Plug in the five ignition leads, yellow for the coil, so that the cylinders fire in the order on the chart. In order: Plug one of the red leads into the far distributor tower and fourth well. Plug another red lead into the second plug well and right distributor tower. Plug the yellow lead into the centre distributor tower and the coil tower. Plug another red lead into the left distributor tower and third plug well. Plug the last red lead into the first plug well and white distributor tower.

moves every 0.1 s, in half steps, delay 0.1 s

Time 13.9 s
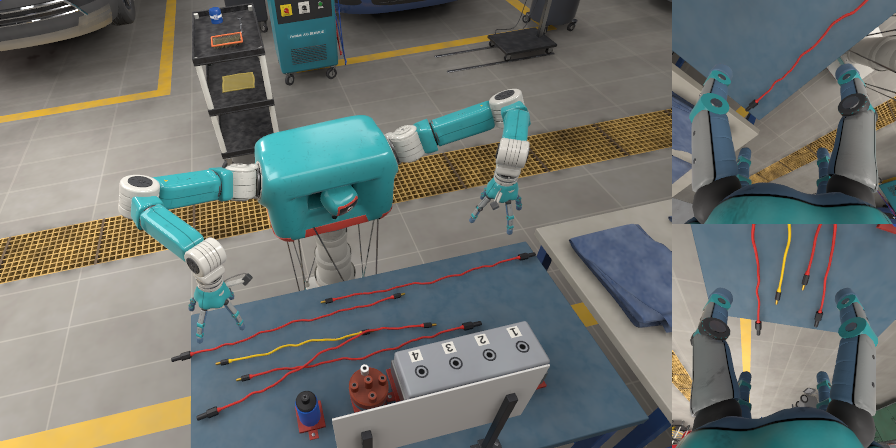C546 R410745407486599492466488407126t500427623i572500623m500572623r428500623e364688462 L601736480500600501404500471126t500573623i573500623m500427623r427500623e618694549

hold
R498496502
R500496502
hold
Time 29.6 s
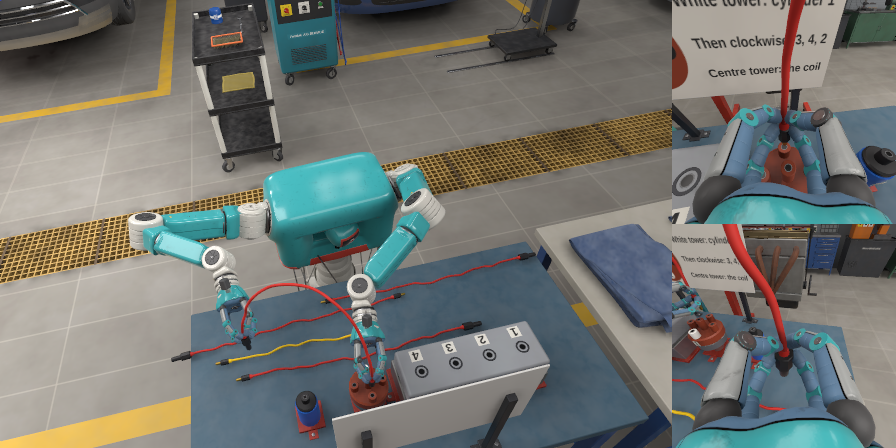C546 R430744392538527411428568490013t500492618i510500620m500519622r481500622e348734476 L508753368508524403431431477011t500509621i511500621m500485623r485500623e548724475

hold
hold
hold
hold
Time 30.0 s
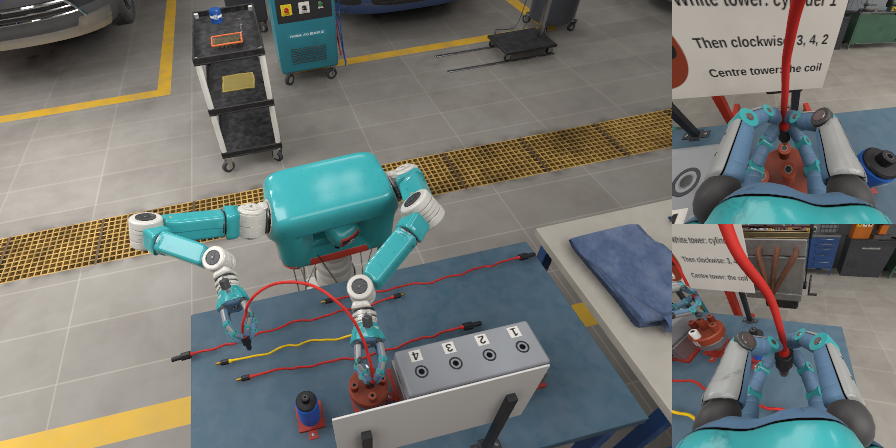C546 R430744392538527411428568491013t500492618i510500620m500519622r481500622e348734476 L508753368508524403431431477011t500509621i511500621m500485623r485500623e547724475

hold
hold
hold
hold
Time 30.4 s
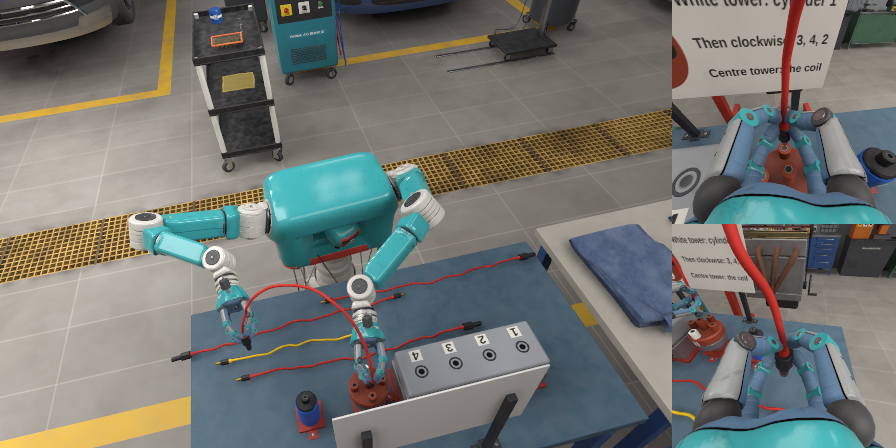C546 R430744392538528411428568491013t500492618i510500620m500519622r481500622e348734476 L508753368508524403431431477011t500509621i511500621m500485623r485500623e547724475

hold
L500510496
L501522492
L501528492
L500522496
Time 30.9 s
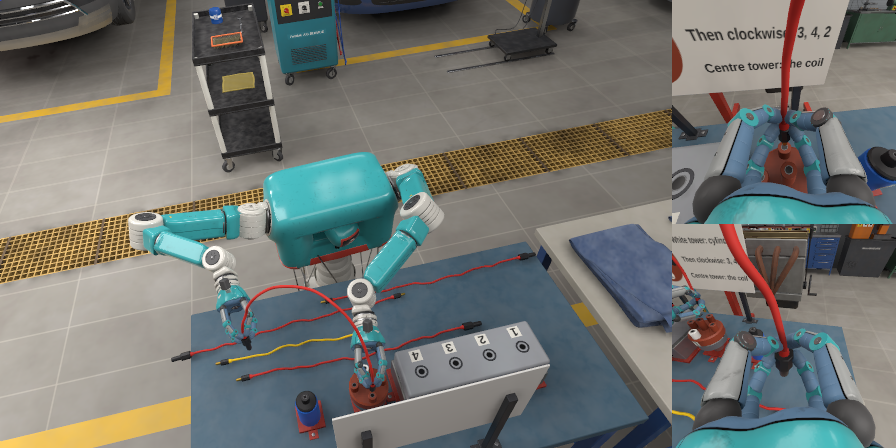C546 R430744392537528411428568491013t500492618i510500620m500519622r481500622e348734476 L508757366508524403431431477011t500509621i511500621m500485623r485500623e547726474

L500518498
L500512498
L500508498
L500508500
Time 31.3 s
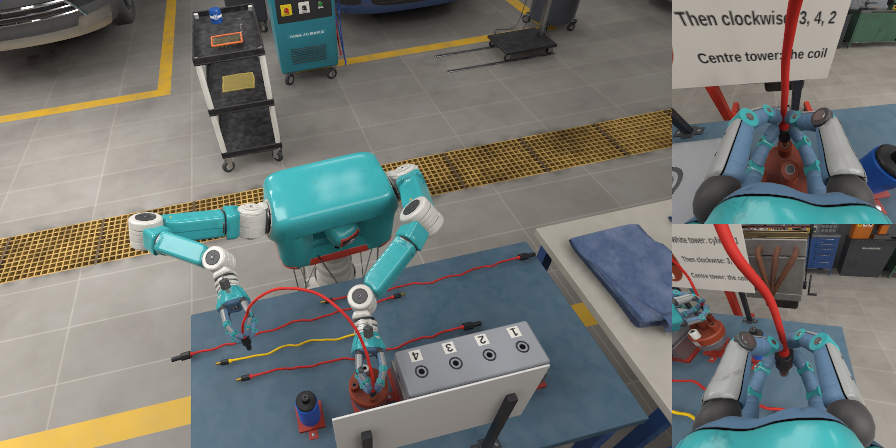C546 R430744392537528411428568491013t500492618i510500620m500519622r481500622e348734476 L508761365508524403431431477011t500509621i511500621m500485623r485500623e547729473

L500512502t500481487i472500478m500533475r534500475
L500514502t500478483i468500472m500538469r538500468
L500512502t500474480i464500466m500541463r542500462
Lt500472475i461500459m500544455r544500454
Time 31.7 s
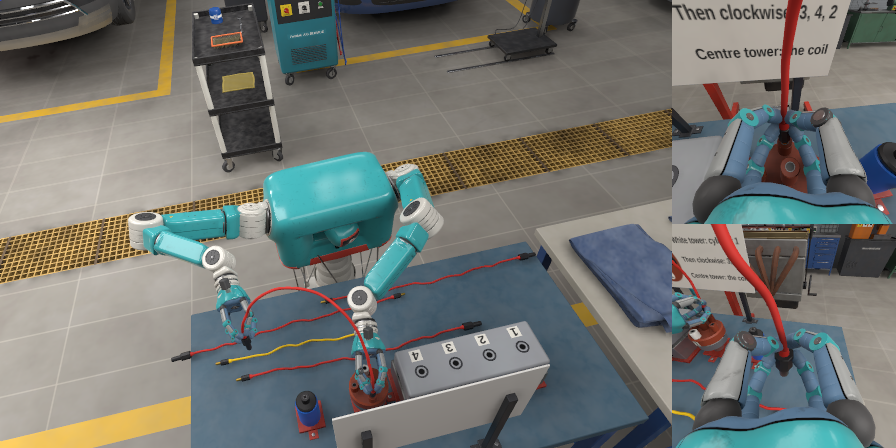C546 R430744392538527411428568491013t500492618i510500620m500519622r481500622e348734476 L508762365508524403431431477011t500509621i511500621m500485623r485500623e547730472

Lt500469471i459500453m500545449r546500448
Lt500467467i458500446m500546442r546500441
L500508500r546500442
L500522500i459500447m500546443
L500536500
